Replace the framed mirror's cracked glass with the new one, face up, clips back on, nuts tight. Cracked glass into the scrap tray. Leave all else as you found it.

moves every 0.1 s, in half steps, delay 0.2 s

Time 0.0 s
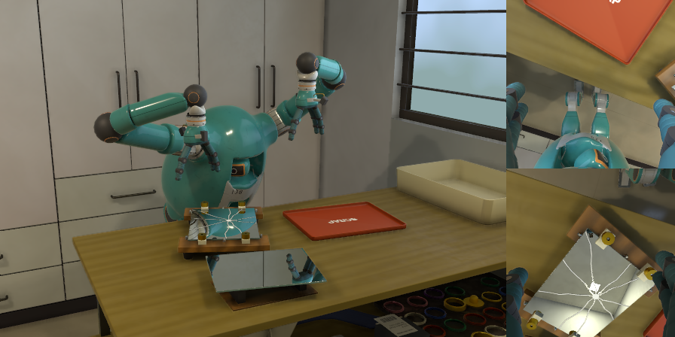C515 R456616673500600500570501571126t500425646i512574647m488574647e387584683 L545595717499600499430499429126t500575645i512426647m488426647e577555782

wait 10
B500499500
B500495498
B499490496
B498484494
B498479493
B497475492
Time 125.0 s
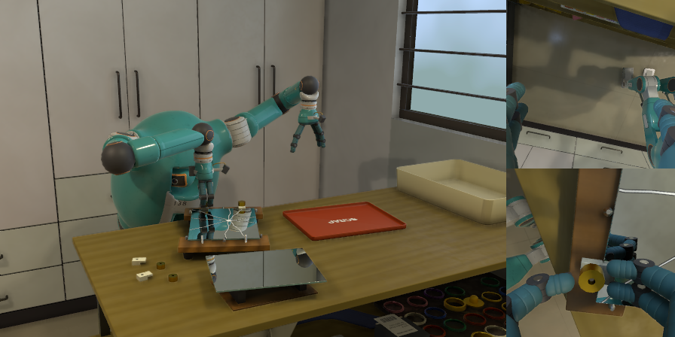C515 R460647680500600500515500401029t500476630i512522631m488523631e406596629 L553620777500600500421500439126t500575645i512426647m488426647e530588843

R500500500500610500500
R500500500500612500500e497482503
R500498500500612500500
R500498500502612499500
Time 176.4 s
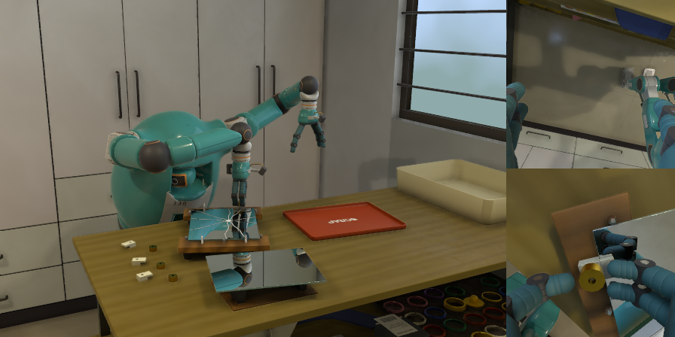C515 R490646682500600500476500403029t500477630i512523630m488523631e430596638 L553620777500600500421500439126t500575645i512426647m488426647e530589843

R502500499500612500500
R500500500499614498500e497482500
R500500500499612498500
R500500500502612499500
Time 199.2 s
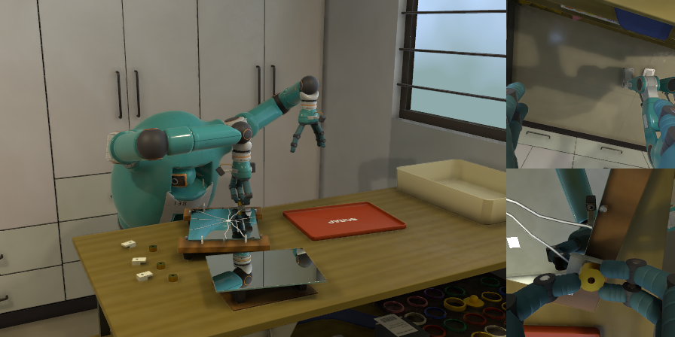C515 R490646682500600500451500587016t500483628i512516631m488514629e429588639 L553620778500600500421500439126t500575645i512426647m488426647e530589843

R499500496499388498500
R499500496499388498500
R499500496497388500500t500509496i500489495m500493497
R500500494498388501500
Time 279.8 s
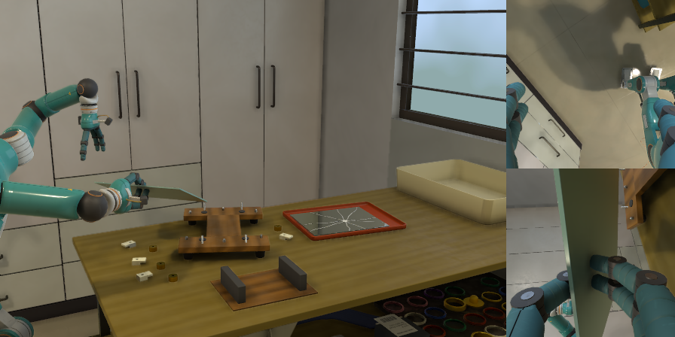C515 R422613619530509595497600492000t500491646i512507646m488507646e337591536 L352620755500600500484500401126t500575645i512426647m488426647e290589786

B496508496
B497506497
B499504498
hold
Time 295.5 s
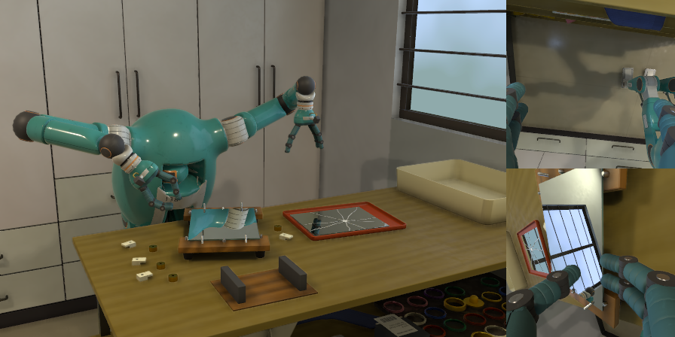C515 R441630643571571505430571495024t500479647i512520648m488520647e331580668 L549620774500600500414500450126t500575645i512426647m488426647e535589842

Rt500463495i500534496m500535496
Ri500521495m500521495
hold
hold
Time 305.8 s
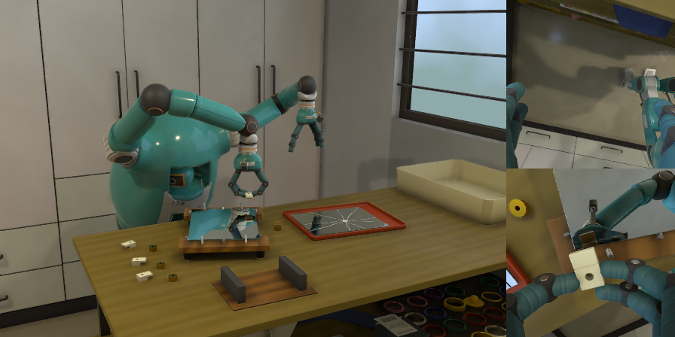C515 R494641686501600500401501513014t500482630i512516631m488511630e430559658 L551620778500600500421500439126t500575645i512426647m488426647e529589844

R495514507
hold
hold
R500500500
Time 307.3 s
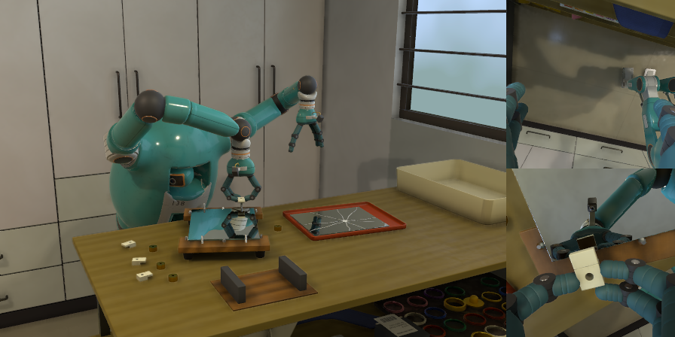C515 R489645684500600500401500516014t500482630i512516631m488511630e426563652 L551620778500600500421500439126t500575645i512426647m488426647e529589844

R500506500
R500504500
hold
hold
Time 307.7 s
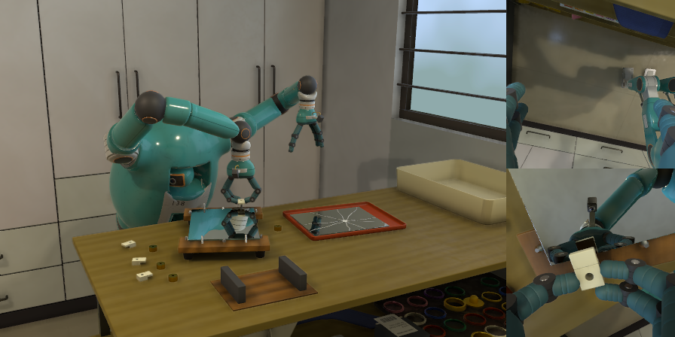C515 R489646684500600500401500517014t500482630i512516631m488511630e426564651 L551620778500600500421500439126t500575645i512426647m488426647e529589844

R498512501
R498522501
R500522500
R499516498t500502500i500497499
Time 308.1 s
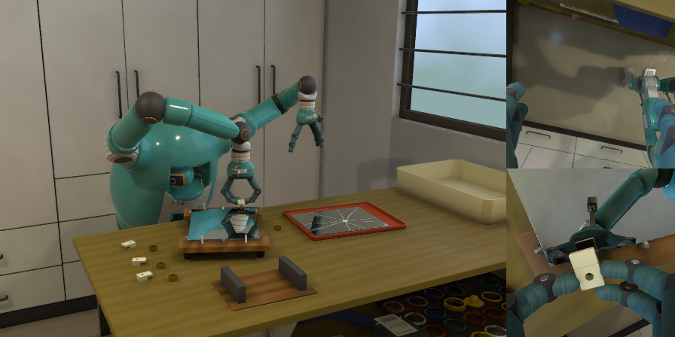C515 R489647684500600500401500517014t500482630i512516631m488511630e427564651 L551620778500600500421500439126t500575645i512426647m488426647e529589844

Rt500501500i500499500
R500502500t500499500i500501500m500501500
Rt500498500i500502500m500503500
Rt500496500i500504500m500504500
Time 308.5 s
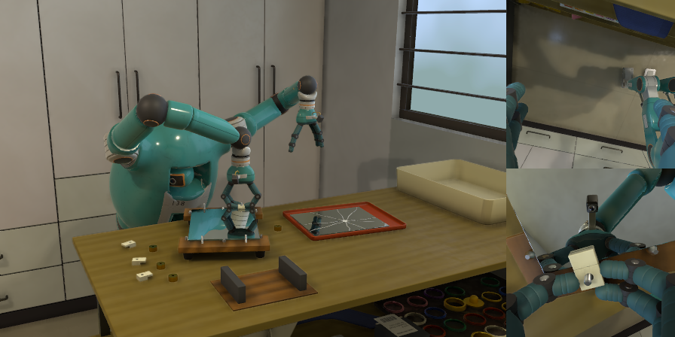C515 R489651684500600500401500517015t500482630i512516631m488511630e428565651 L551620778500600500421500439126t500575645i512426647m488426647e529589844

Rt500495500i500505500m500505500
Rt500494500i500505500m500509501
Rt500497500i500504500
Rt500499500
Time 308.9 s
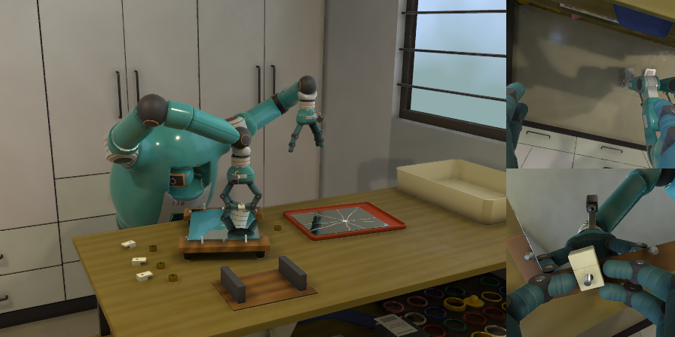C515 R489651684500600500401500517024t500477630i512520631m488516630e428566651 L551620778500600500421500439126t500575645i512426647m488426647e529589844

hold
hold
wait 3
R500480500500496500500
R500460500500492500500
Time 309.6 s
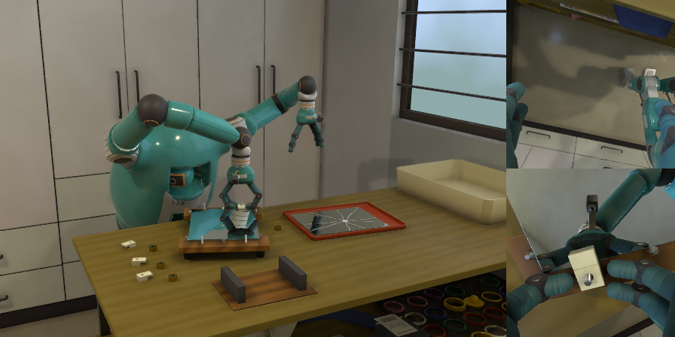C515 R489651684500600500401500517030t500475630i512523631m488522631e428566651 L551620778500600500421500439126t500575645i512426647m488426647e529589844

R500456500500480500500
R503466497500470500500t500499500i500502500m500503500
R510476494500464500500
R516484488500464500500
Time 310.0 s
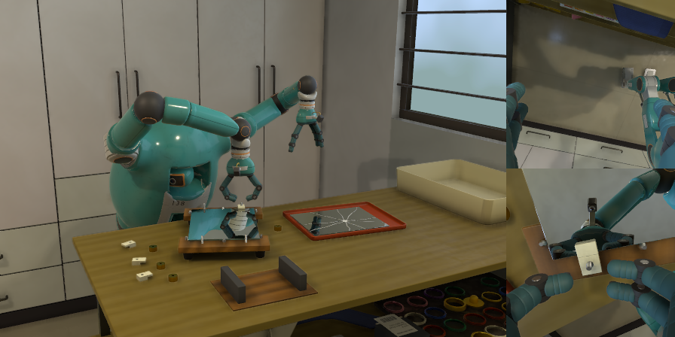C515 R489643684500600500400500506030t500475630i512523631m488522631e426564651 L551620778500600500421500439126t500575645i512426647m488426647e529589844

R524490485498464501500t500499500
R530496482498464501500
R533500480500462500500e518514503
R536502477500462500500
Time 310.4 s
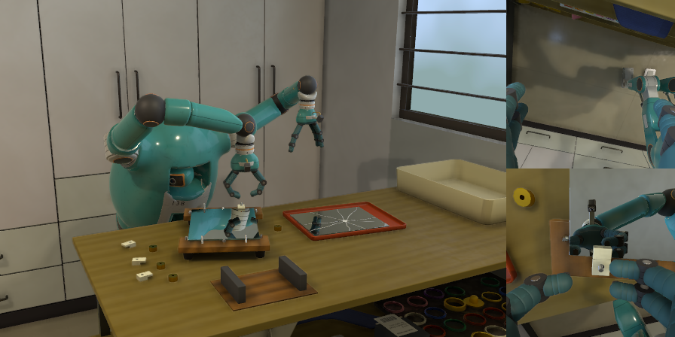C515 R494640681500600500402500479034t500474630i512525631m488525631e427565650 L551620778500600500421500439126t500575645i512426647m488426647e529589844

R536500477500464500500
R534500478500464500500
R533500477497464500500
R536500477497464500500
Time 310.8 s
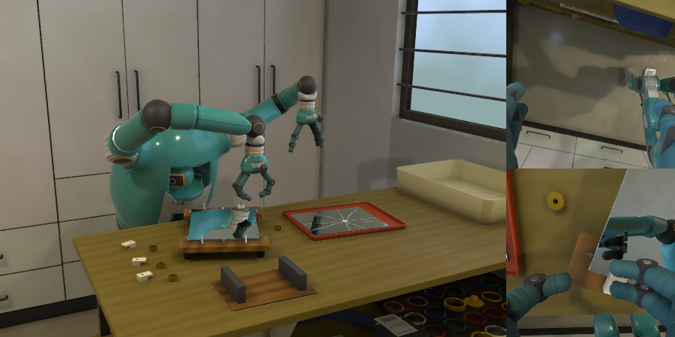C515 R501640676500600501412500453034t500474630i512525631m488525631e431569651 L551620778500600500421500439126t500575645i512426647m488426647e529589844

R534500478500464500500
R534502478500462500500
R536500477499464498500
R534500478499464498500
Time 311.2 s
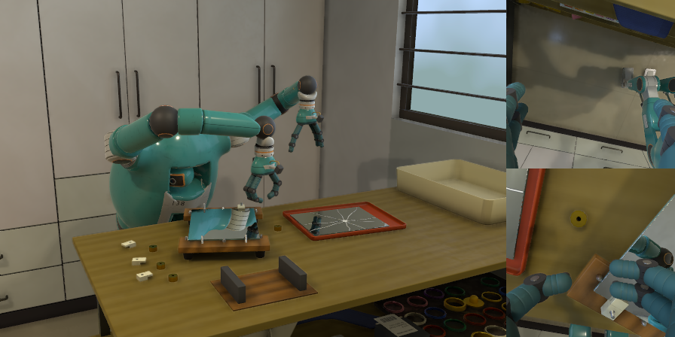C515 R509640672500600500428500431034t500474630i512525631m488525631e436574652 L551620778500600500421500439126t500575645i512426647m488426647e529589844

R531504481498464501500
R527512482498464501500
R521532487500462500500
R513550491499464498500
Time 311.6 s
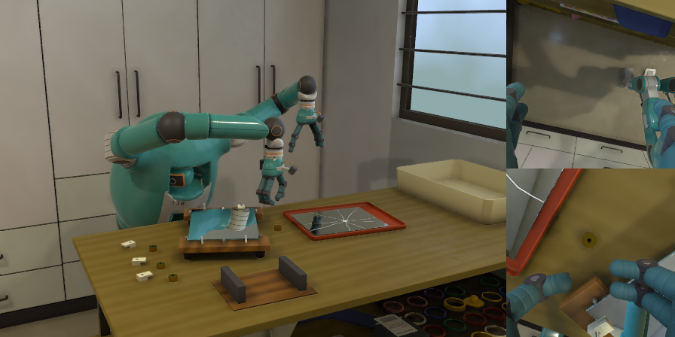C515 R516641667499600500449500414034t500474630i512525631m488525631e442579654 L551620778500600500421500439126t500575645i512426647m488426647e529589844

R506558495499468498500
R502552499500472500500
R500534500500484500500
hold
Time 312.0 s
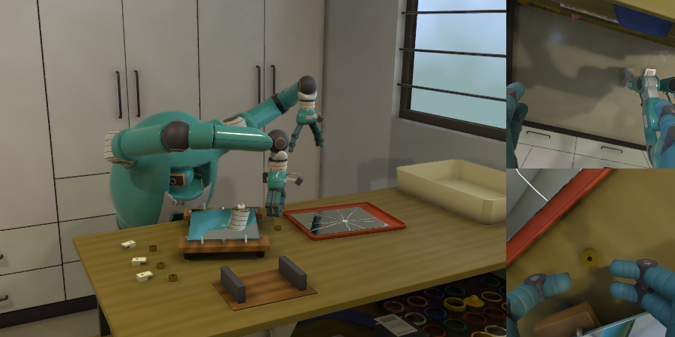C515 R519651666500600500472500404034t500474630i512525631m488525631e445585654 L551620778500600500421500439126t500575645i512426647m488426647e529589844

hold
R500500500500500500500
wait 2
R503512500
R504526502
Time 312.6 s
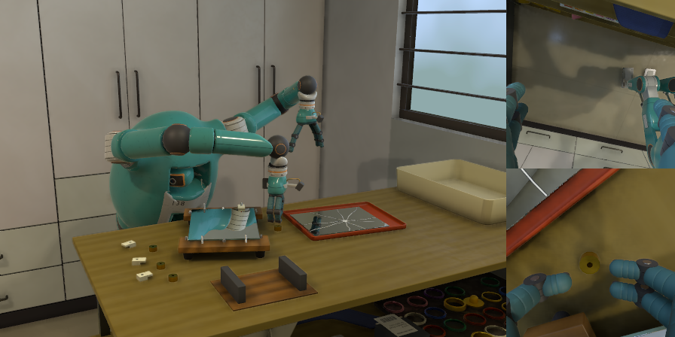C515 R519654666500600500477500403034t500474630i512525631m488525631e445588654 L551620778500600500421500439126t500575645i512426647m488426647e529589844

R504530502
R503526500
R502522499
R500518500
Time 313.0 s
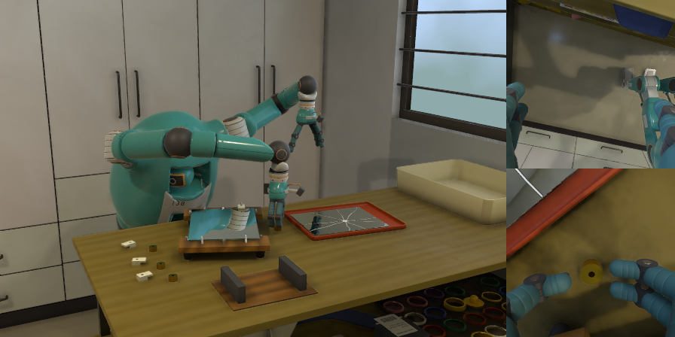C515 R519659666500600500477500403034t500474630i512525631m488525631e446590654 L551620778500600500421500439126t500575645i512426647m488426647e529589844

R500510500
hold
hold
Rt500509500i500491500m500491500
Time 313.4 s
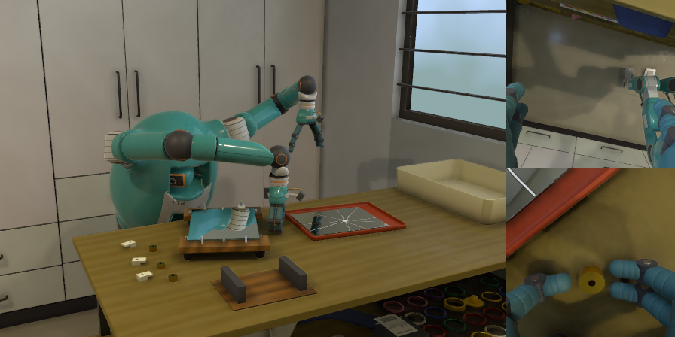C515 R519662666500600500476500403034t500474630i512525631m488525631e446592654 L551620778500600500421500439126t500575645i512426647m488426647e529589844

Rt500502499i500498499m500498499
Rt500508496i500494497m500494497
Rt500502500i500494500m500495500
Rt500507501i500496501m500496501
Rt500501502i500496501m500496501
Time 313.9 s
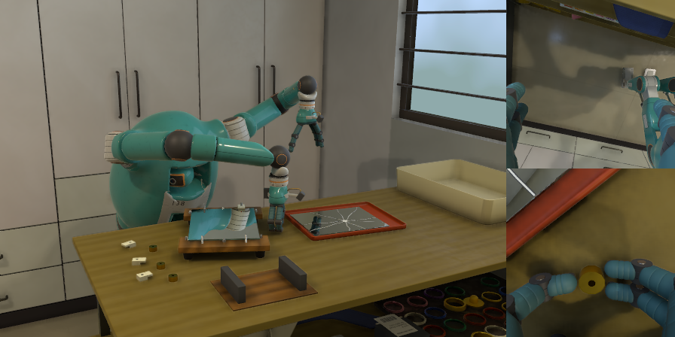C515 R519662666500600500476500403023t500480628i512520629m488520629e446592654 L551620778500600500421500439126t500575645i512426647m488426647e529589844

Rt500498500i500499500m500498500
Rt500504497i500494497m500494497
Rt500511492i500490494m500490494
Rt500515491i500488493m500488493
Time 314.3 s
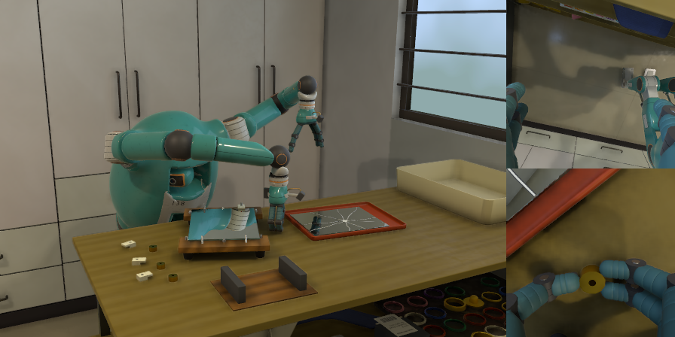C515 R519662666500600500476500403018t500481629i512516631m488517631e446592654 L551620778500600500421500439126t500575645i512426647m488426647e529589844

Rt500512493i500489494m500489494
Rt500513493i500488494m500488494
Rt500512494i500489495m500488495
Rm500489495
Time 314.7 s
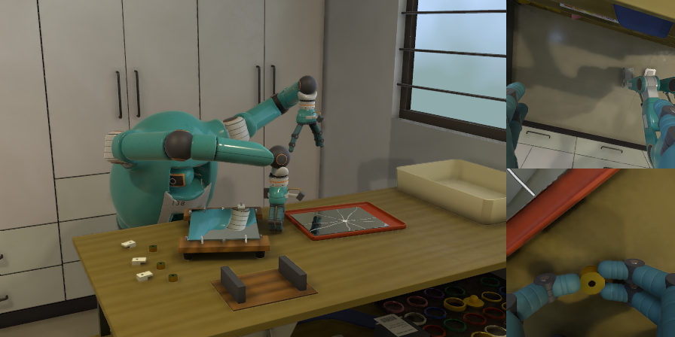C515 R519662666500600500476500403015t500483628i512515630m488516630e446592654 L551620778500600500421500439126t500575645i512426647m488426647e529589844

Rt500511494i500490495m500490495
R500490500500498500500t500509495i500491495m500491495
R500468500500496500500t500509496i500492496m500491496e500476506
R500442500500488500500t500508496m500492496
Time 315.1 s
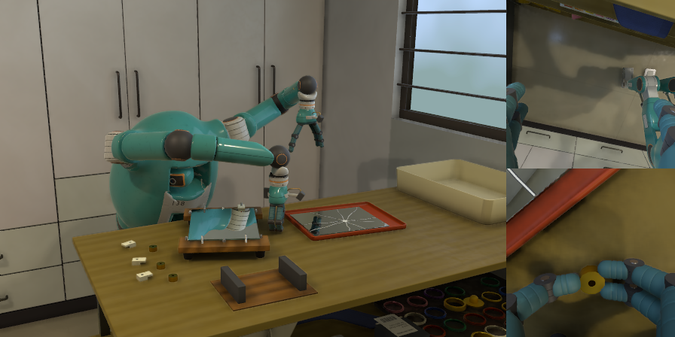C515 R519662666500600500477500403015t500483628i512515630m488516631e446592654 L551620778500600500421500439126t500575645i512426647m488426647e529589844

R500422500500476500500
R497420503500468500500
R491434505500466500500t500507496i500493496
R487456506498464501500t500507497
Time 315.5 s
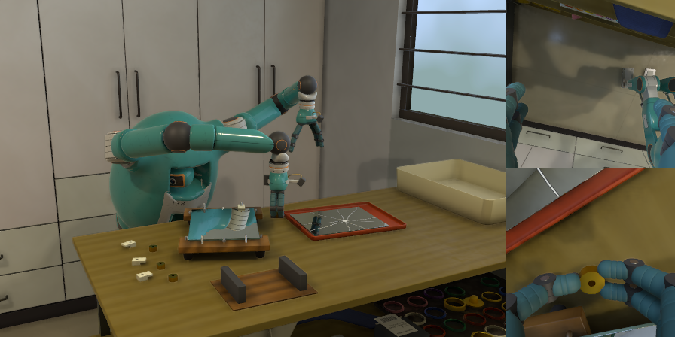C515 R519649666500600500489500401015t500483629i512515630m488516631e445586655 L551620778500600500421500439126t500575645i512426647m488426647e529589843

R485476505498464501500i500493497m500493496
R484490506501464502500
R481496509501464502500
R479500510500464500500
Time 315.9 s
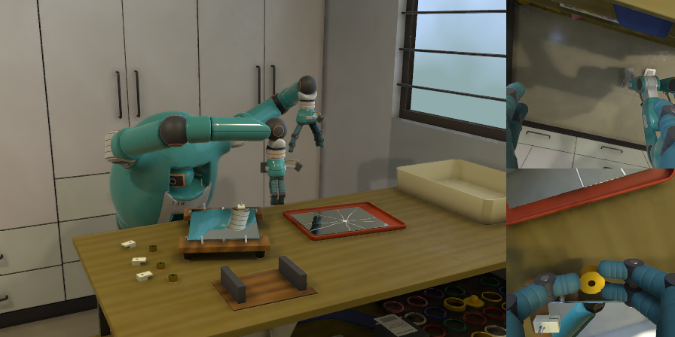C515 R516640667500600499516499401015t500483629i512514631m488516631e443581654 L551620778500600500421500439126t500575645i512426647m488426647e529589843

R478500508500464500500
R479500510501464502500
R479500510501464502500
R479502510500464500500
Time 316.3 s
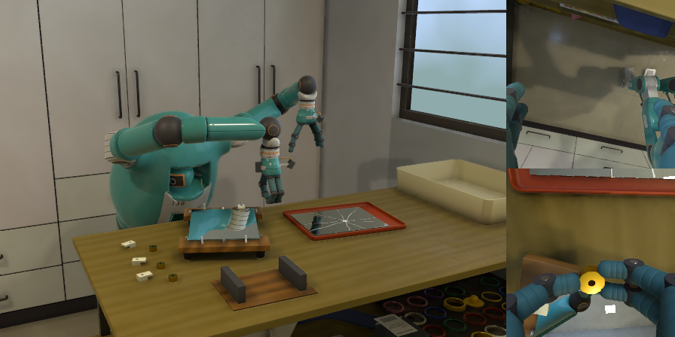C515 R512640669500600500542500409015t500483629i512514631m488516631e440581651 L551620778500600500421500439126t500575645i512426647m488426647e529589843

R478502508500464500500
R478500508500464500500
R478500508500464500500e487496490
R478500508500464503500e485494492
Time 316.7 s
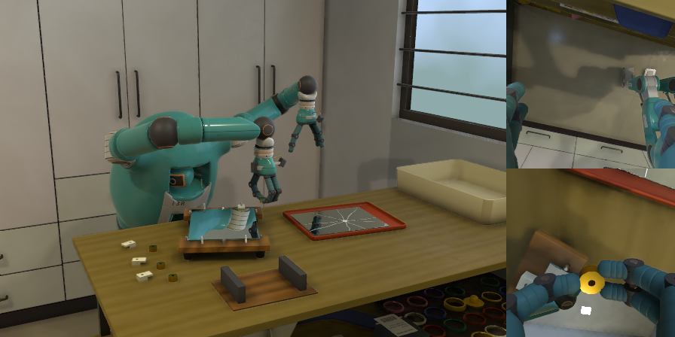C515 R507640671500600500565500424015t500483629i512514631m488516631e436582648 L551620778500600500421500439126t500575645i512426647m488426647e529589843

R478500511500464503500
R478500511500464500500
R478500508500464500500
R479498510500466500500
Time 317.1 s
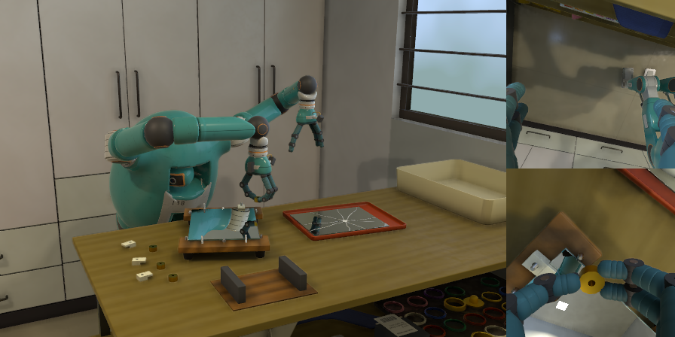C515 R503640673500600500583500444015t500483629i512514631m488516631e433581646 L551620778500600500421500439126t500575645i512426647m488426647e529589844

R479500510501466502500
R478502508501464502500
R478500508500464500500
R481500509500464500500
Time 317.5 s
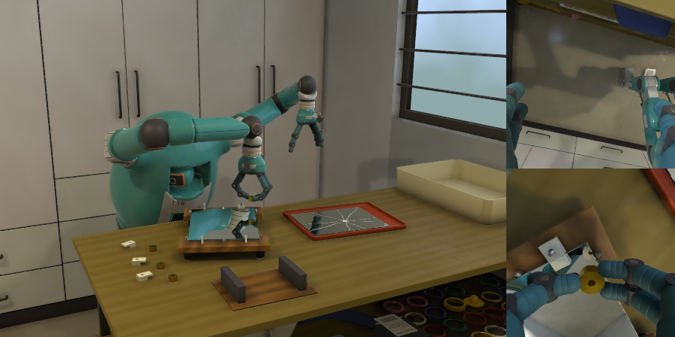C515 R498640675500600500595500468015t500483629i512514631m488516631e430582644 L551620778500600500421500439126t500575645i512426647m488426647e529589844

R482502507500464500500
R485502507500464500500
R487502506500464500500e492498497
R487508506501474502500
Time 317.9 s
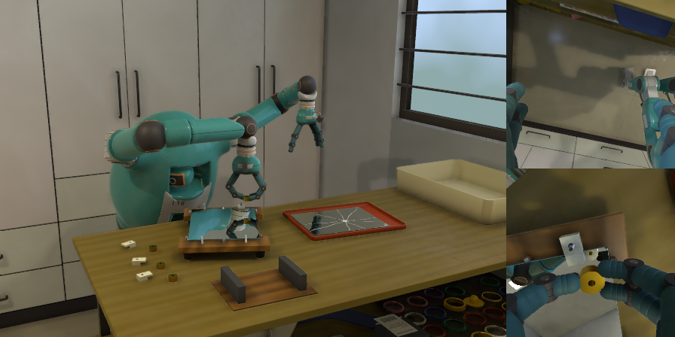C515 R494640676500600500600500495015t500483629i512514631m488516631e427583642 L551620778500600500421500439126t500575645i512426647m488426647e529589844

R484518506501488502500
R487518506500496500500
R494510502
hold
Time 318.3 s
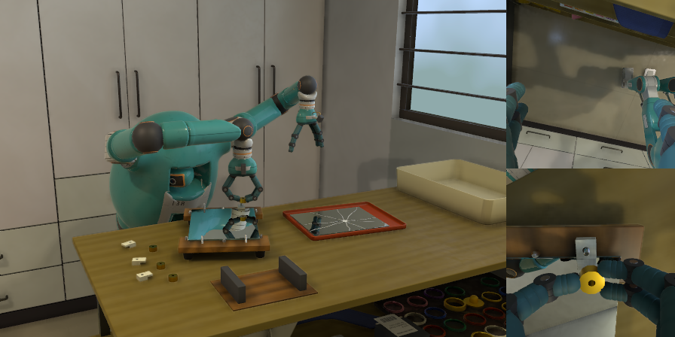C515 R491643677500600500599500511015t500483629i512514631m488516631e425584641 L551620778500600500421500439126t500575645i512426647m488426647e529589843

hold
hold
R498500513
R497500524
R500502524
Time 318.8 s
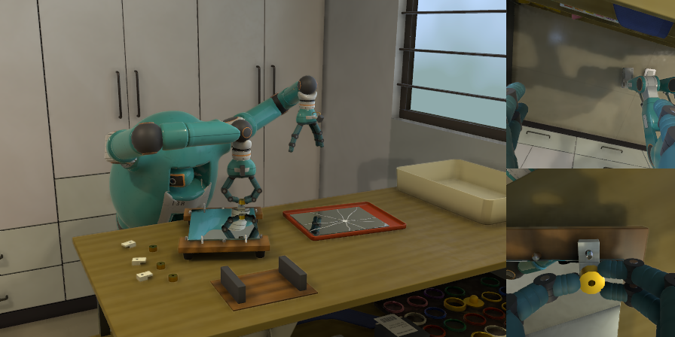C515 R490644678500600500599500511015t500483629i512514631m488516631e425584640 L551620778500600500421500439126t500575645i512426647m488426647e529589843

R499504517
R499506508
R500506503
R500508500
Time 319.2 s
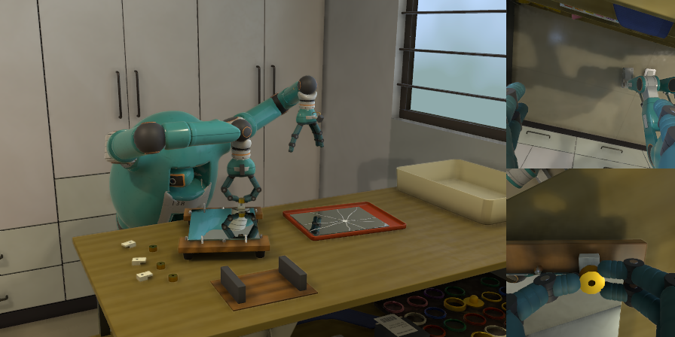C515 R490644682500600500599500511015t500483629i512514631m488516631e427584641 L551620778500600500421500439126t500575645i512426647m488426647e529589843

R499508498
hold
hold
R500500500
